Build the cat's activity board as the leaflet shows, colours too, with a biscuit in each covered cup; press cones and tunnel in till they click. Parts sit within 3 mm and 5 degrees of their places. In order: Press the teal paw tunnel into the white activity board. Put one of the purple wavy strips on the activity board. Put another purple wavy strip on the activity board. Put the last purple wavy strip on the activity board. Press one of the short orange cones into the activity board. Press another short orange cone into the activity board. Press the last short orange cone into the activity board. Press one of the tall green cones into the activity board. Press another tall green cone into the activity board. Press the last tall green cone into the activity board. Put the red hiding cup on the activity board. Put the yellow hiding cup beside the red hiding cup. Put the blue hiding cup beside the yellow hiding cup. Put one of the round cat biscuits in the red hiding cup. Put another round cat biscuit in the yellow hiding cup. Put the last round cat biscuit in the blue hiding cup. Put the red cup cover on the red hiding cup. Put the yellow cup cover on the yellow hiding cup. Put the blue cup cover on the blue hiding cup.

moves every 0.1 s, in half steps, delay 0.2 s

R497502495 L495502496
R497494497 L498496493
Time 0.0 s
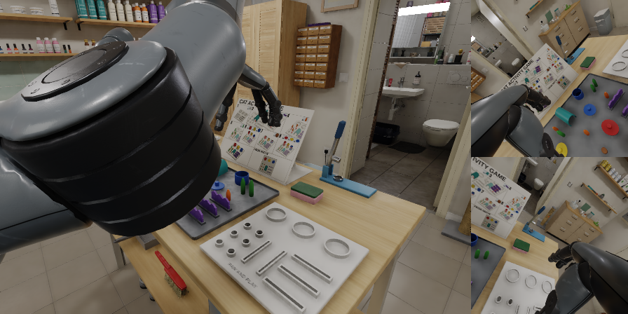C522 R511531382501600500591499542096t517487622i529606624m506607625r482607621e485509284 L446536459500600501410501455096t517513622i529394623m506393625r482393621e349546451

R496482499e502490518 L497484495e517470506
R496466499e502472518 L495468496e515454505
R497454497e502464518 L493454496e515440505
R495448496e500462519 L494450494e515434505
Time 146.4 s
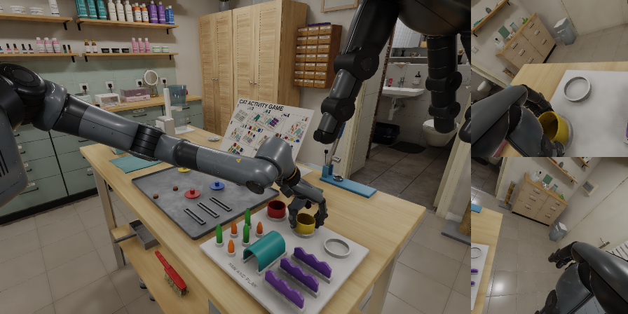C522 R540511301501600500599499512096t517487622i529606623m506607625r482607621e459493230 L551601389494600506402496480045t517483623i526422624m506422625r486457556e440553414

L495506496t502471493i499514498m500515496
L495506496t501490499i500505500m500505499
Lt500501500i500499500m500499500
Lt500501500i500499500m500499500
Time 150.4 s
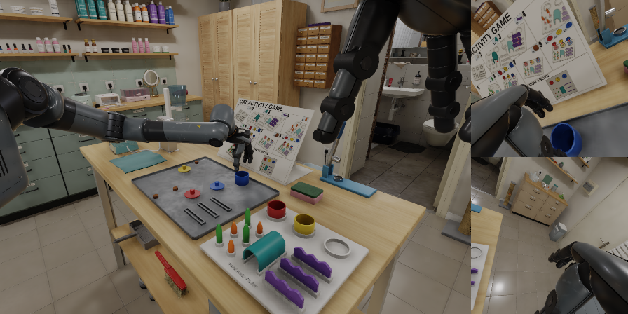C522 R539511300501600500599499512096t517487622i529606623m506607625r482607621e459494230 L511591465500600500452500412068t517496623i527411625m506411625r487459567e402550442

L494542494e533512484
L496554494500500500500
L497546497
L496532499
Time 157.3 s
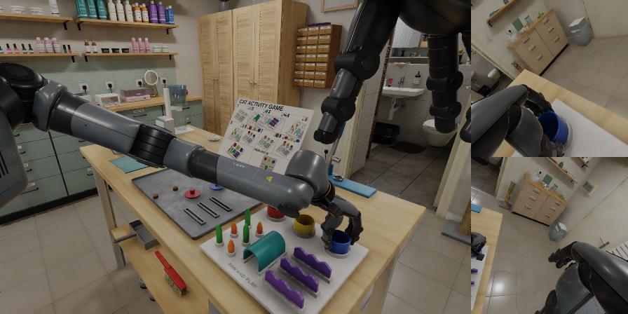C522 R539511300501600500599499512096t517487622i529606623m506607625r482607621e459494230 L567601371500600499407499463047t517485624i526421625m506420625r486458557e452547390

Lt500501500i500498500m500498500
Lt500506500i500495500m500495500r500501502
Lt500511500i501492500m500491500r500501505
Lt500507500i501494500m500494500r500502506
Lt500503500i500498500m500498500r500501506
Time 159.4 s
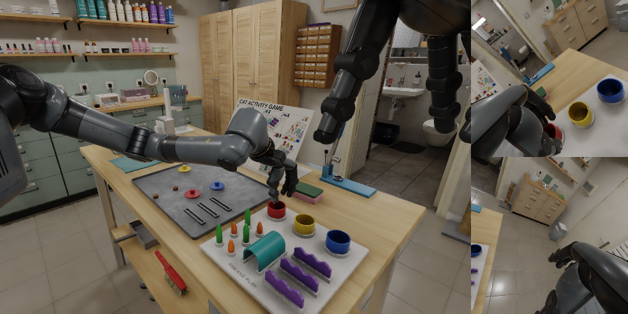C522 R539511300501600500599499512096t517487622i529606623m506607625r482607621e459494230 L530581396501600499428501431026t517475623i525432624m506432624r487460566e428557423

L411508556501476504500e457510521
L411508556501476503500e455508521
L411510556499474502500e453508520
L411512556499474502500
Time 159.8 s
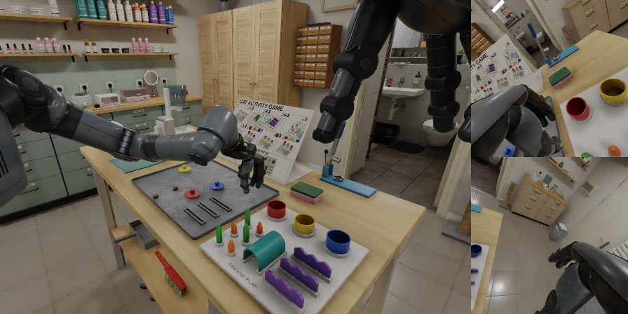C522 R539511301501600500599499512096t517487622i529606623m506607625r482607621e459493230 L512582409501600499442500418027t517475624i525432625m506432624r487460567e413560431

L411512558501476503500
R496500499 L413512557501476503500
L411514556499474502500
L411516556499474502500
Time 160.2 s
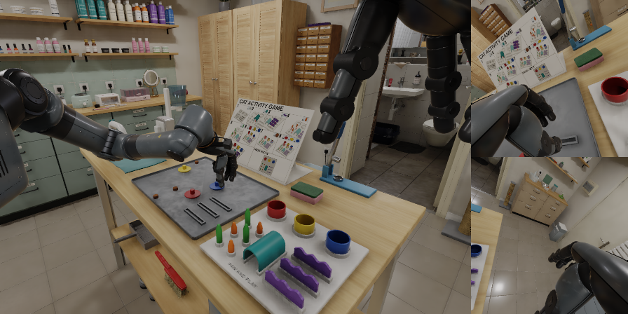C522 R539511301501600500599499512096t517487622i529606623m506607625r482607621e459494230 L493584421501600500458500409027t517475624i525432625m506432624r487460567e396562436

L413516557501474503500e447496507
L413516557501476503500
L411518558502476501500
L411520556500474500500
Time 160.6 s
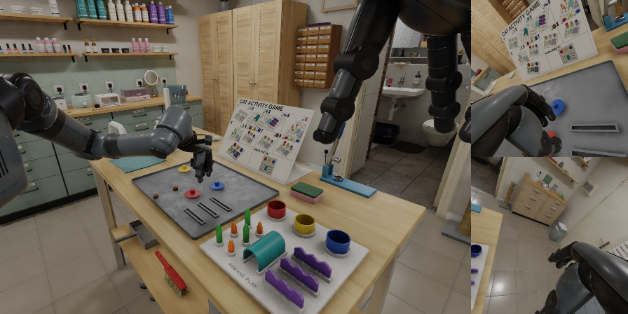C522 R539511300501600500599499512096t517487622i529606623m506607625r482607621e459493230 L475586434500600499476500403027t517475624i525432625m506432624r487460567e378561438

L415520551499476502500
L425522546501478503500
L441520537502482501500e482496496
L457520526500488500500
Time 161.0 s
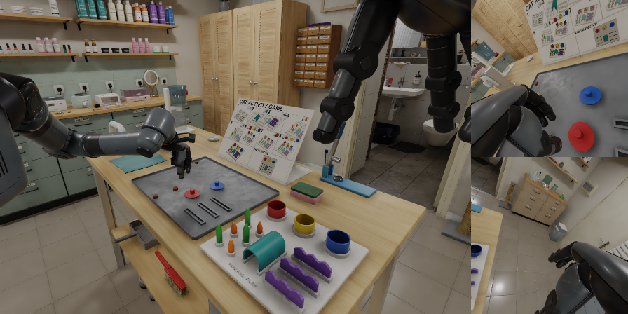C522 R539511301501600500599499512096t517487622i529606623m506607625r482607621e459494230 L456590446500600499494499400027t517475624i525432625m506432624r487460567e360560434

L471518516499492502500
L485512508
hold
hold
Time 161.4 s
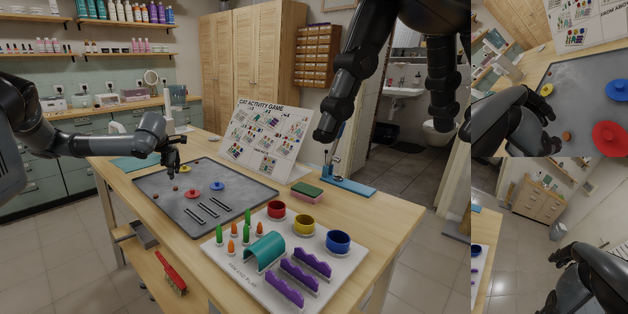C522 R539511301501600500599499512096t517487622i529606623m506607625r482607621e459493230 L449594451500600499503499400027t517475624i525432625m506432624r487460567e354559432

hold
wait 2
L496504499
hold
L494504498
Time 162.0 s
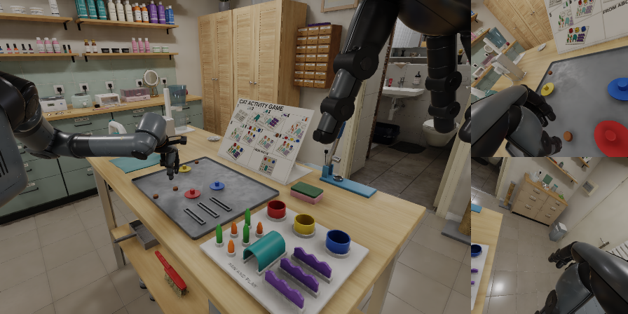C522 R539511300501600500599499512096t517487622i529606623m506607625r482607621e459493230 L449594452499600499503499400027t517475624i525432625m506432624r487460567e354559432

hold
L496502499
L498504499
L500514500
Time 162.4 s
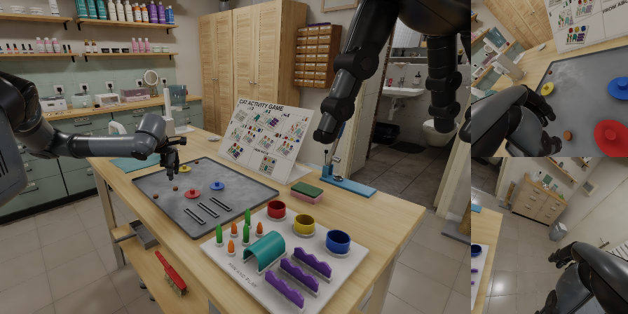C522 R539511300501600500599499512096t517487622i529606623m506607625r482607621e459493230 L449594451499600499503499400027t517475624i525432625m506432624r487460567e354559432

L502528501501500498500
L502546501
L501558498
L499550497e532512506
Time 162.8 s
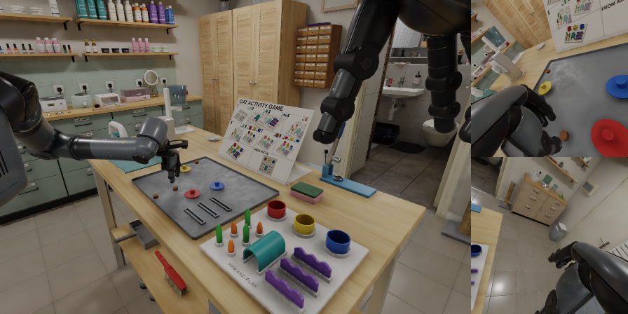C522 R539511300501600500599499512096t517487622i529606623m506607625r482607621e459493230 L450600452500600500503500400027t517475624i525432625m506432624r487460567e355560432

L498536499
L496518501
hold
hold
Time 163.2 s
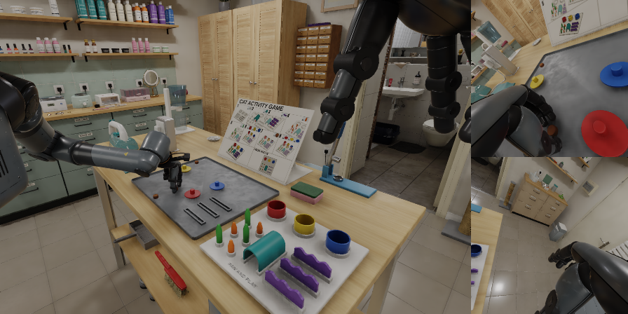C522 R539511300501600500599499512096t517487622i529606623m506607625r482607621e459494230 L450608452500600500503500400027t517475624i525432625m506432624r487460567e355560431

Lt500497500i500504500m500502500
Lt500494500i499506500m500505500
hold
Lt500495500i499508499m500505500
Lt500495500i499508499m500505500
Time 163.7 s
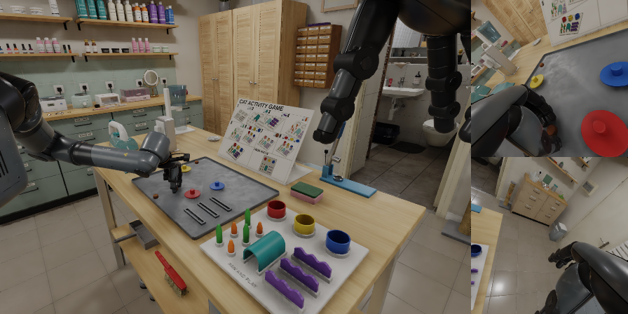C522 R539511301501600500599499512096t517487622i529606623m506607625r482607621e459494230 L450608452500600500503500400020t517471624i525434625m506435624r487460567e354560431

Lt500495500m500505500
Lt500495500i500505500m500505500
Lt500498500i500501500m500501500
Lt501494498i500502499m500502499r500500498
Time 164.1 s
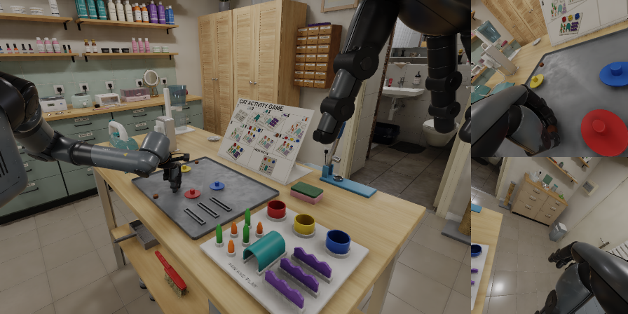C522 R539511300501600500599499512096t517487622i529606623m506607625r482607621e459494230 L450608452500600500503500400010t517467624i525441625m506440625r487460567e354560431

Lt501492497i500503498m500502498r500500497
L496502499
L501492498t501491498i500505499m500504499r500500497
L508478494500504500500t500492498r500500497
L524470485500510500500m500505499r500500497
L543468474500514500500
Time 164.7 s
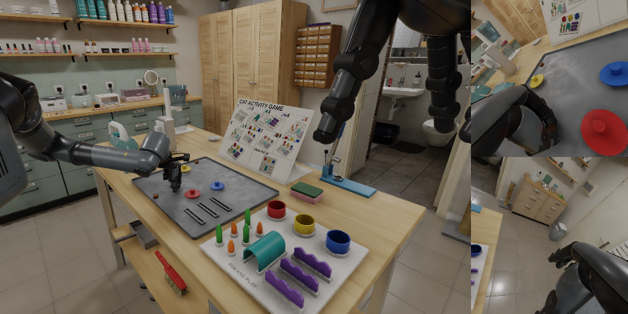C522 R539511301501600500599499512096t517487622i529606623m506607625r482607621e459494230 L451606451500600500502500400009t517466624i525441625m506440625r487460563e355561432

L565470465500516500500r500500497
L579472459500518500500e611512523
L585476455500520500500
L586478453498522499500t501492498r500499499
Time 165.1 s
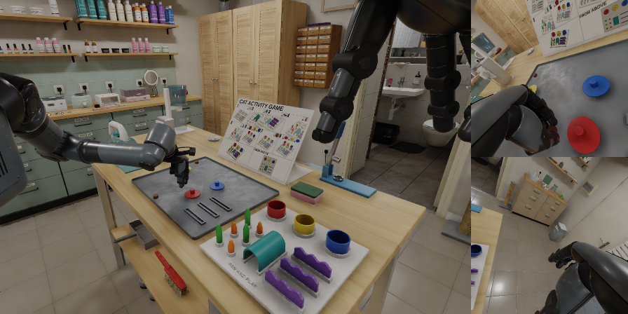C522 R539511301501600500599499512096t517487622i529606623m506607625r482607621e459493230 L463599445500600500491500400008t516466624i525442625m506440625r487460560e369562435

L584480452499520497500
L586484451499520497500
L588486452500522500500
L586488453500522500500e611494485
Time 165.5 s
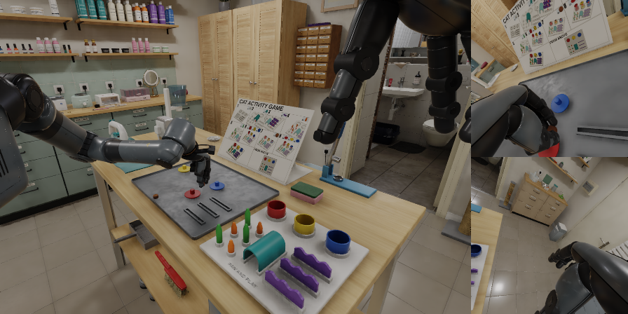C522 R539511301501600500599499512096t517487622i529606623m506607625r482607621e459493230 L482594435500600499476499403008t516466624i524442625m506440625r487459559e388564435

L586490453499520497500e606490479
L588490452499520497500
L586492451499520497500
L586494451499520497500
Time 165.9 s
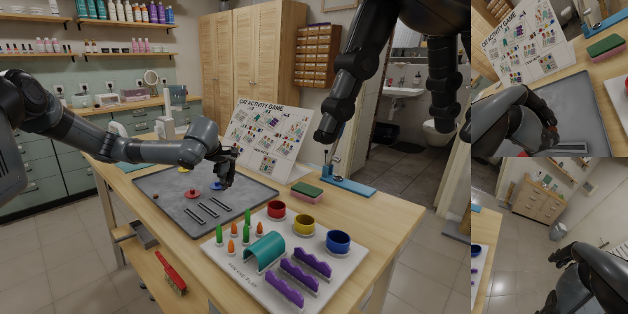C522 R539511300501600500599499512096t517487622i529606623m506607625r482607621e459493230 L503591424499600500461499408008t516466624i524442625m506440625r487459559e407563432

L588496452499522497500
L586500453499522497500
L575504458501518498500
L558508467501514498500
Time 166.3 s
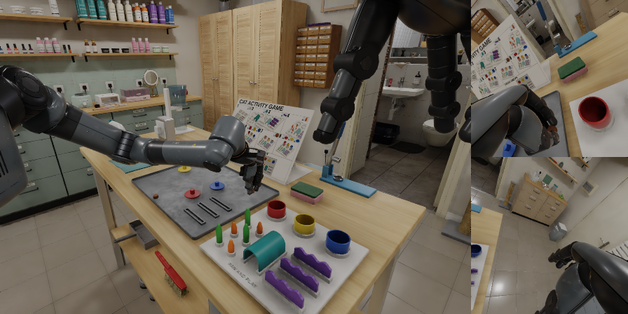C522 R539511300501600500599499512096t517487622i529606623m506607625r482607621e459493230 L523589413499600499446499416008t516466624i524442625m506440625r487459559e424560424

L537514477499510497500e549482468
L517520487499506497500
L503514497
hold
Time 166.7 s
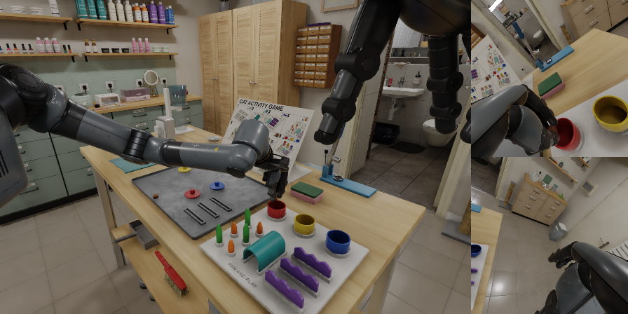C522 R540511300501600500599499512096t517487622i529606623m506607625r482607621e459494230 L535591407499600500439500421008t516466624i524442625m506440625r487459559e431558420

hold
hold
L497508497
L497514497
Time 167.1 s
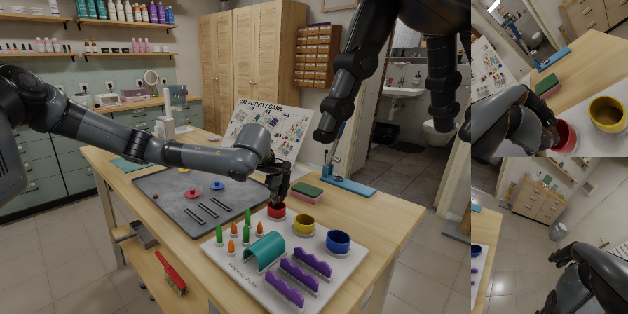C522 R539511300501600500599499512096t517487622i529606623m506607625r482607621e459494230 L535592407500600500438500421008t516466624i524442625m506440625r487459559e431558420

L497512497
L496508499t501494498i500503499m500504498r500499499
Lt500498500i500501500m500501500r500499500
Lt500501500i500499500m500499500r500501500
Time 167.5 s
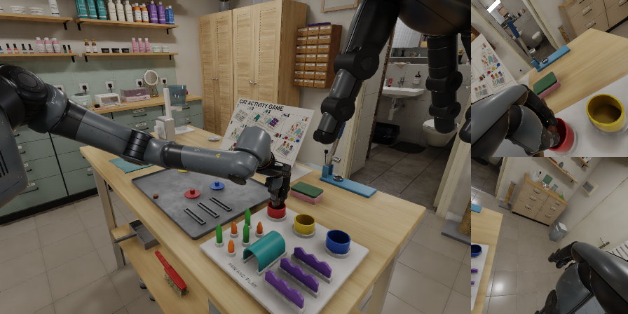C522 R539511300501600500599499512096t517487622i529606623m506607625r482607621e459494230 L536594406500600500438500421008t516466624i524442625m506440625r487459559e430559419

Lt500501500m500498500r500501501
Lt500502500i500498500m500498500
Lt500502500i500497500m500497500
Lt500503500i500496500m500496500
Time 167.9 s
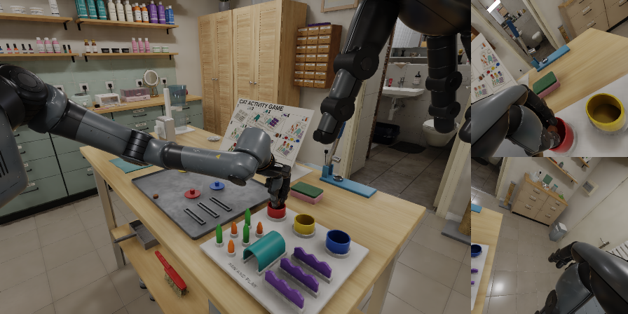C522 R539511300501600500599499512096t517487622i529606623m506607625r482607621e459494230 L536595406500600500438500421012t516468624i525441625m506439625r487459559e430559419

Li500496500m500498500r500500502
Lt500501500r500501505
L496502499i500499500r500501506
L496500499
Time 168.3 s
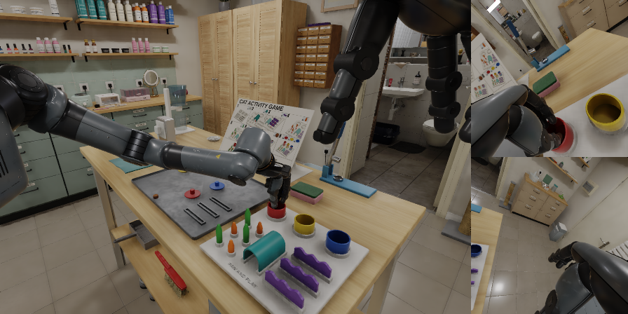C522 R539511300501600500599499512096t517487622i529606623m506607625r482607621e459494230 L536595406500600500438500421018t516471624i525437625m506435625r487459560e430559419

L496494499m500501499r500500503
L496484499t501499499
L496476501
L496474501r500500501
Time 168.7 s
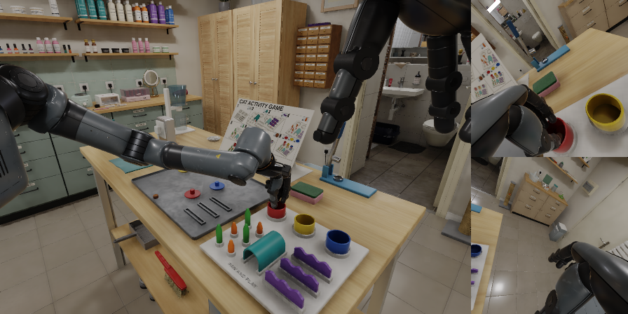C522 R539511300501600500599499512096t517487622i529606623m506607625r482607621e459494230 L536594406500600500438500421018t516471624i525436625m506436625r487460566e431558419

L496484499
hold
hold
hold
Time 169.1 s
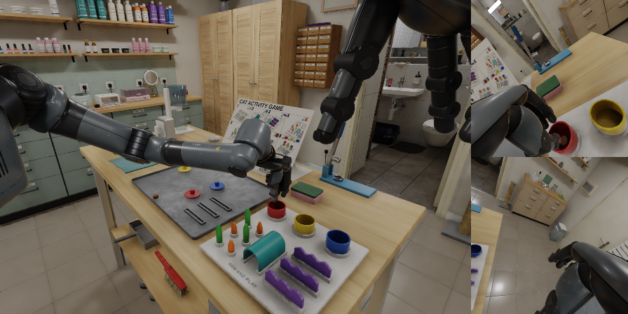C522 R539511300501600500599499512096t517487622i529606623m506607625r482607621e459494230 L536589406500600500438500421017t517470623i525436625m506437624r487460567e431557420

Lt504499501i500496500m500499501
Lt526488498i502475501m500487504r500501506
Lt545470486i505445491m500454503r500491533
Lt546452470i507435478m500427489r497450552
Lt523444458i505450475m500433479r492407532
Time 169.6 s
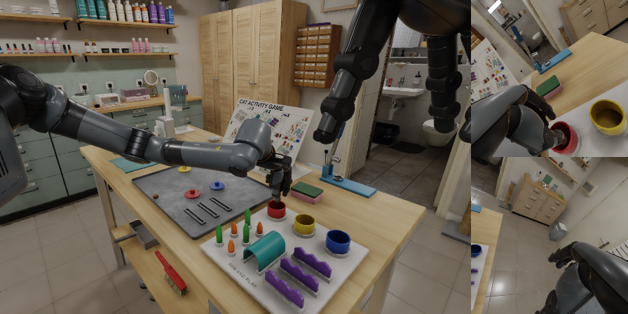C522 R539511300501600500599499512096t517487622i529606623m506607625r482607621e459494230 L536589406500600500438500421027t542460622i527411626m506421629r487461577e431557420

Lt496452462i503475481m500455474r491405497
Lt486471477i501491491r494440477
Lt494491492i500501501m500493493
Lt497506505i497523518m500520514r500503503
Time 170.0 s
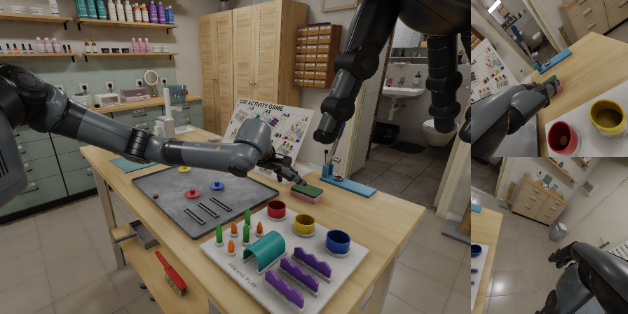C522 R539511300501600500599499512096t517487622i529606623m506607625r482607621e459494230 L536589406500600500438500421027t563400576i533362601m506351605r479362603e431557420

Lt495520512i494555528m500567520r505548521
Lt484534512i492577521m500598490r508590503
Lt472543504i494565507m500581460r507590465
Lt469540496m500542452r504555452
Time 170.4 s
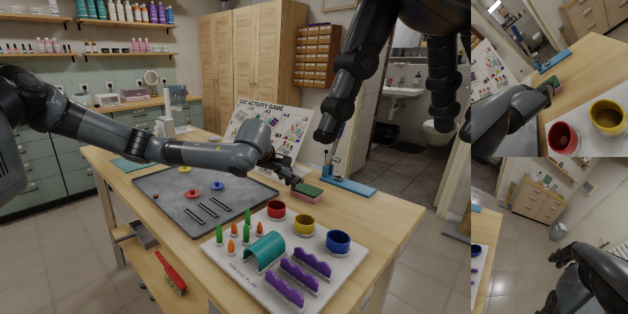C522 R539511300501600500599499512096t517487622i529606623m506607625r482607621e459494230 L536589406500600500438500421000t555415585i527410628m506415623r483405619e431557420

Lt479524495
Lt489512497i500504499m500502491
Lt492506496i501493502r500501494
L494504500t493505495r500500495
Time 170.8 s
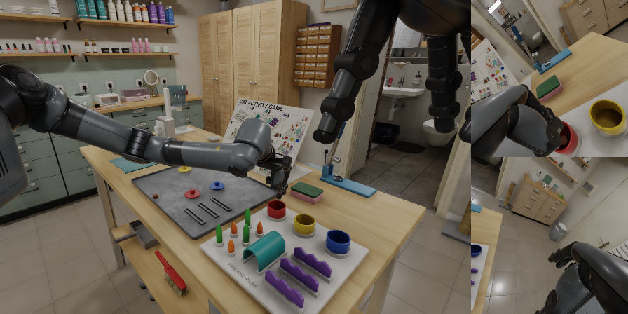C522 R539511300501600500599499512096t517487622i529606623m506607625r482607621e459494230 L536589406500600500438500421000t535450587i523461621m506456576r487460572e431557420

L489508501t493506496
L487516502i501489505
L482526504t494506495
L482526504t494506495
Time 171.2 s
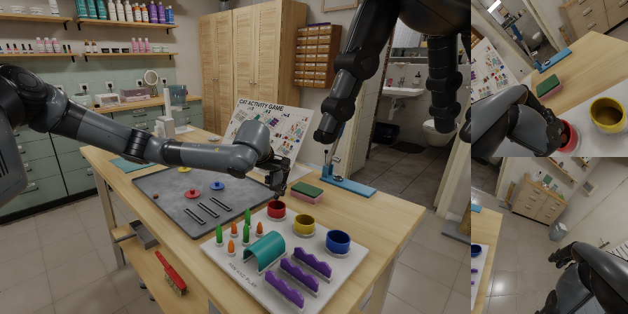C522 R539511300501600500599499512096t517487622i529606623m506607625r482607621e459494230 L534591406500600500438500421000t535451587i522468616m506456575r487460567e430558420

L484520503t494507496i501486507
L489512501t495507495
Li501484508
Lt496507495i501485508
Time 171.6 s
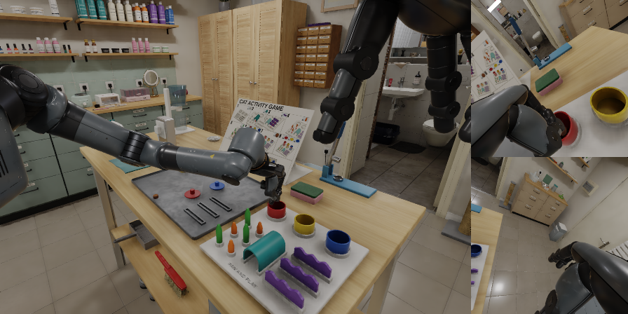C522 R539511300501600500599499512096t517487622i529606623m506607625r482607621e459494230 L532595407500600500438500421000t535453586i522470614m506456575r487460567e427560421

Lt496507495i501483509
Lt496508495i501484508
Li501483508
Li501487506
Lt498501498
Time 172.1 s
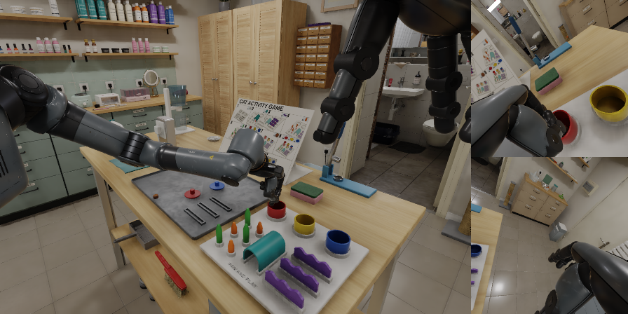C522 R539511300501600500599499512096t517487622i529606623m506607625r482607621e459494230 L532596407500600500438500421000t533459582i523457621m506456575r487460567e427560421

Lt497500499i500497502
Li500499501
Lt497499499i500501500
Li500503499
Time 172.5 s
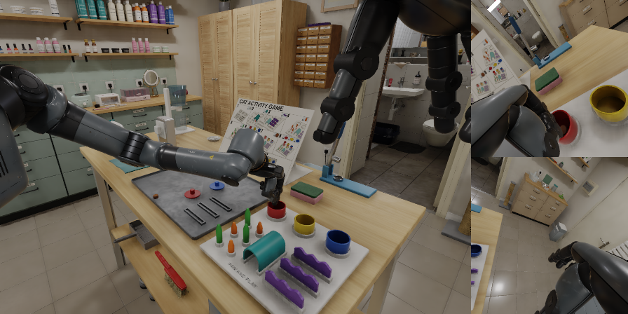C522 R539511300501600500599499512096t517487622i529606623m506607625r482607621e459494230 L532596407500600500438500421000t530459582i524451624m506456575r487460567e427560421

Lt498498499i500502499
L496504499t498498499
L496516499t497498499i500501500
L496528499t497499499
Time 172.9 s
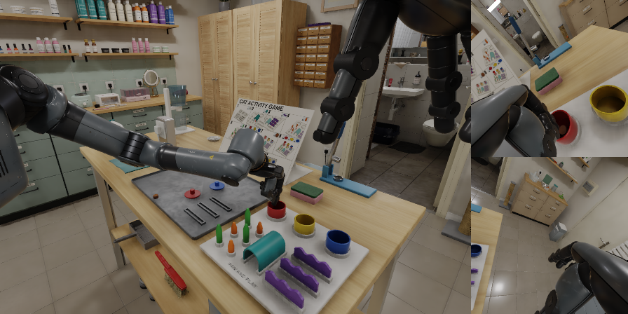C522 R539511300501600500599499512096t517487622i529606623m506607625r482607621e459494230 L532596407500600500438500421000t527458581i523454623m506456575r487460567e427560421

L496526501
L496518499t499499500i500499500
L496514499t500499499
L496510499t499499500i500499500
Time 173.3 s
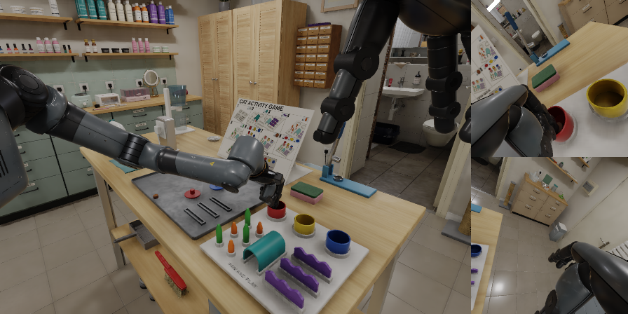C522 R539511300501600500599499512096t517487622i529606623m506607625r482607621e459494230 L532601407500600500438500421000t524457581i523454623m506456575r487460567e426562420

Li500498501
Li500496502
Li500497501
Li500499500
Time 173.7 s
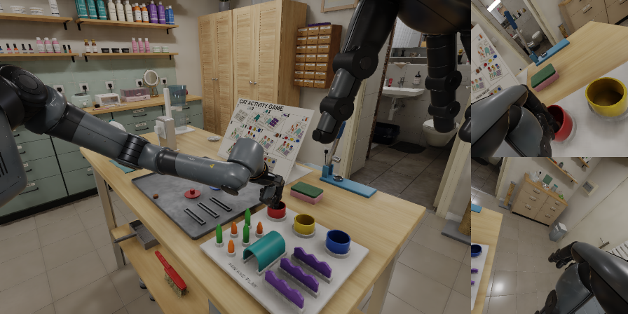C522 R539511300501600500599499512096t517487622i529606623m506607625r482607621e459494230 L532601407500600500438500421000t523456581i523454623m506456575r487460567e426562420

Li500499500
L498506499i500498501
L502504501
L504504499
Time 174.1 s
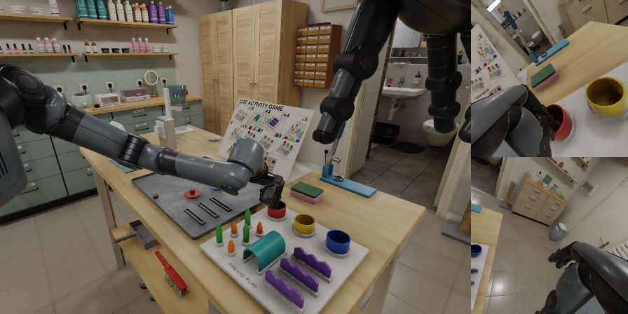C522 R539511300501600500599499512096t517487622i529606623m506607625r482607621e459494230 L532601407500600500438500421000t523457581i523454623m506456575r487460567e426562420

L505506497i500498501
hold
hold
L496500499
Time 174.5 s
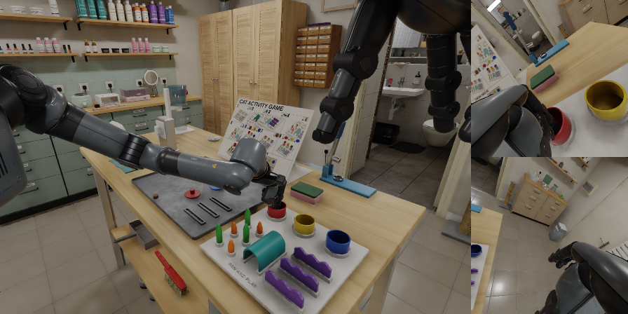C522 R539511300501600500599499512096t517487622i529606623m506607625r482607621e459494230 L534601407500600500438500421000t523456581i523453624m506456575r487460567e427562419

L497494497i500499500e525486487
L496478499e529482491
L496464499i500501500e529480491
L496464499
L499472497
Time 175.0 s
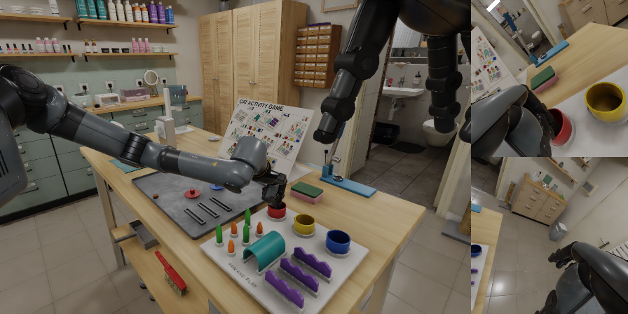C522 R540511300501600500599499512096t517487622i529606623m506607625r482607621e459494230 L534598407500600500438500421000t523456581i524452624m506456575r487460567e428560421

L499482496
L499488496
hold
hold
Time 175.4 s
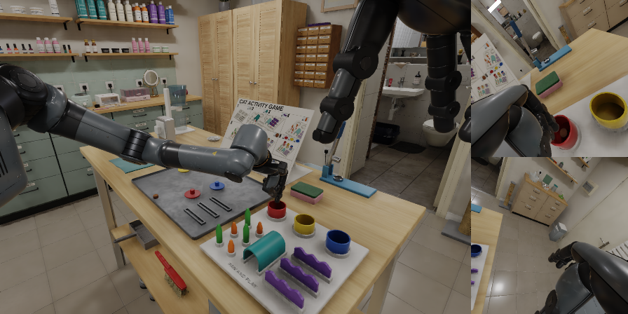C522 R539511300501600500599499512096t517487622i529606623m506607625r482607621e459493230 L534592407500600500438500421000t523456581i524452624m506456575r487460567e429558421

hold
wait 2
L496500499t500499505i501492503m500500504
Lt498509529i502477505m500497520
Lt494533542i504457503m500476541
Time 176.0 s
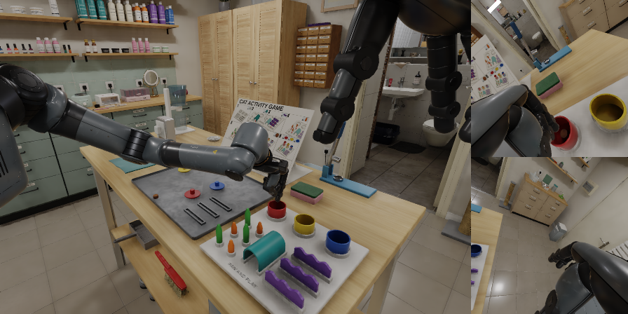C522 R539511300501600500599499512096t517487622i529606623m506607625r482607621e459493230 L534592407500600500438500421000t523456581i524451625m506456576r487460567e429558421

Lt494552535i505451498m500445544
Lt496547516m500447529
Lt499529500m500464508
Lt500513497i501492497m500482499
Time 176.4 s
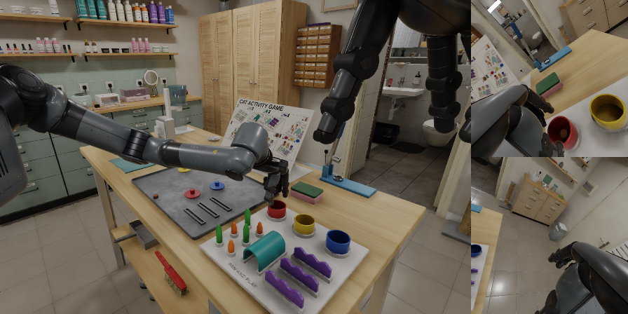C522 R539511300501600500599499512096t517487622i529606623m506607625r482607621e459493230 L534592407500600500438500421077t517500625i528402626m506412625r487460567e430558421

Lm500490499
hold
hold
L488500511t500497501i500501500m500503500
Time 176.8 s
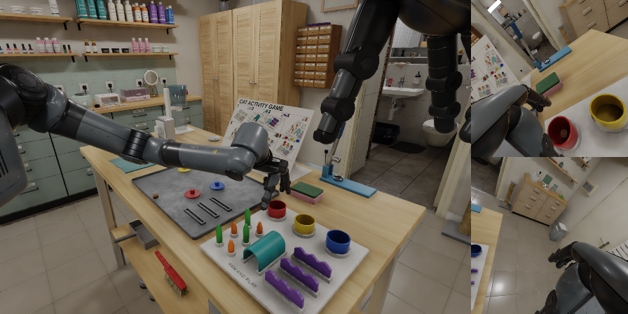C522 R539511300501600500599499512096t517487622i529606623m506607625r482607621e459493230 L534592407500600500438500421096t517513622i529398625m506393625r487460567e430558421

L479500525t500492502i499506500m500509500
L467500542500502500500t500489502i499510500m500512500
L456500555500504500500t500490501m500512500
L445500570500504500500t500489500i499508499m500512500
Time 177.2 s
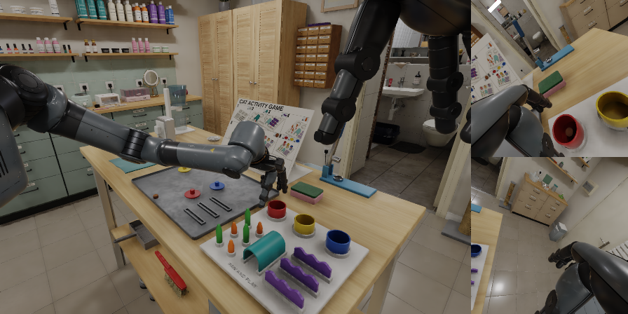C522 R540511300501600500599499512096t517487622i529606623m506607625r482607621e459493230 L530591412500600500438500422087t517506624i528405626m506401625r487460567e425559424

L436500582500504500500t500490500i499510500m500512500
L432500587500504500500t500489500i499511500m500512500e450484542
L432500587499504502500t500489500i499511500m500512500
L434498588499504502500t500490500i499511500m500512500
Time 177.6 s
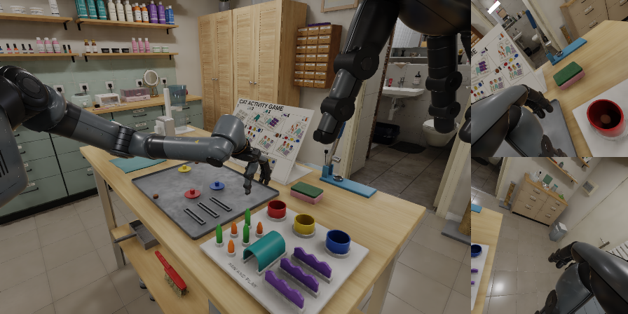C522 R539511300501600500599499512096t517487622i529606623m506607625r482607621e459494230 L518591429500600500435500424061t517494624i527417625m506416625r487460567e409557436

L434500589t500490500i499512500m500512500
L432500587500504500500t500491500i499506500m500505500
L432500587500504500500t500491500i500505500m500505500
L432500587500504500500t500498499i500504499m500503499r500500499e461472516
